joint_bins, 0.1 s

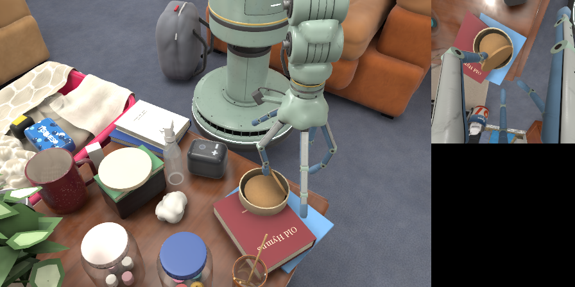R joints 8 29 0 10 3 17 -103, 640 -70 145, 9 3 -100, -7 100 2, 82, tips 0 -64 191, 137 -44 167, 24 33 192, -21 30 192, -137 -45 167. Torso joints 17. Camera 1075 -323 734, -66 12 -74, 18 98 0

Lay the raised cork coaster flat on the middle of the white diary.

128 128 128 128 128 128 128 115 128 128 128 128 128 128 128 128 128 128 128 128 128 128 128 128
